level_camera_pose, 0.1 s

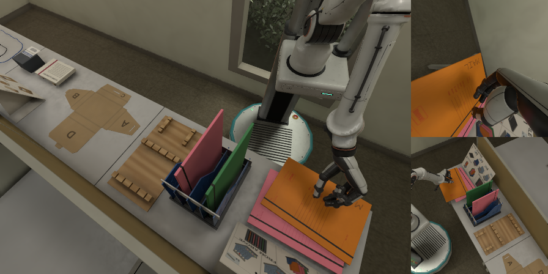R 389 758 176, -46 76 -45, 86 26 -44, 21, tips 21 45 176, 34 88 178, 9 88 178, -14 57 93, -30 55 85. Base. Camera 874, -4 86 50, 100 5 0
R597690294454576455586526456021t500500500i500500500m500500500r500500500l500500500 B500500500

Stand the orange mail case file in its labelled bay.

R603689301448575458585539465021l501500500
